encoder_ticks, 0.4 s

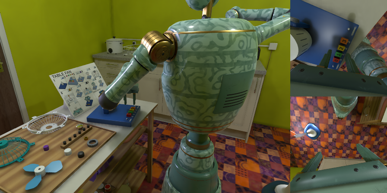R joints 49 118 -25 136 -96 111 -151, 235 -400 401, 0 0 -100, 57 82 1, 110. L joints 25 37 -35 117 96 -137 -116, 375 227 104, 1 -1 -100, -54 -84 1, 44. Torso joints 397. Base. Camera -585 618 573, 82 -42 -38, -46 -89 0
2611,3385,1760,3600,954,3306,331,110,2333,2468,1654,3377,3140,493,733,44,397,0,0,2048

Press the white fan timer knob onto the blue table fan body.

2612,3385,1759,3601,954,3305,332,110,2108,2634,1829,3494,3105,632,800,44,397,0,0,2048
